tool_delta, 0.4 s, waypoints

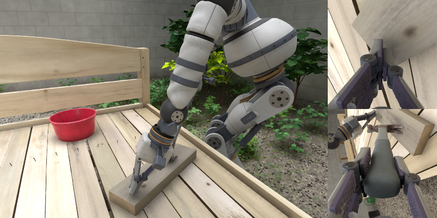R 101 253 860, -32 41 -86, 14 91 38, 32. L -83 387 481, -46 89 -7, 87 46 15, 0. Camera 470, 0 33 94, 100 1 0

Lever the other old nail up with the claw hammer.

R500501500499500500468 L498510519501500500500
